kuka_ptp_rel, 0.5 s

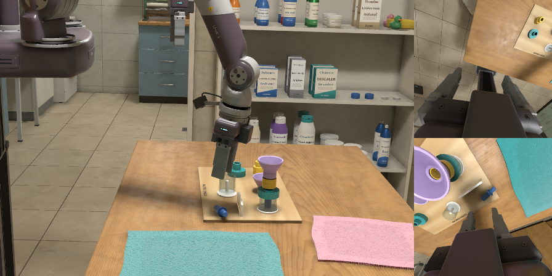R joints 25 59 18 78 2 35 4, 438 -360 109, -14 8 -99, -50 -86 0, 40. L joints -8 16 8 119 0 37 8, 389 142 337, 0 0 -100, 0 -100 0, 94. Torso joints 909. Base. Camera 190 -1588 538, 16 95 -27, 99 -16 3

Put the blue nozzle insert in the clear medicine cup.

R: PTP_REL {A1 9.74, A2 9.49, A3 -5.60, A4 -11.73, A5 10.17, A6 13.70, A7 18.02}
